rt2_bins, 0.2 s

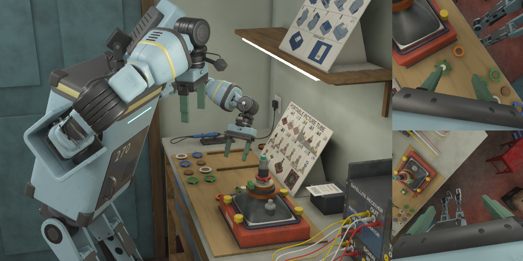R 403 -182 526, 0 0 -100, 0 -100 0, 110. L 354 404 153, -11 -49 -87, -97 23 0, 69. Base. Camera 844 -1352 926, -33 88 -34, 94 34 -2

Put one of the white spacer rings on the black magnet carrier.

0 128 128 128 128 128 128 0 102 150 111 128 128 128 95 128 128 128
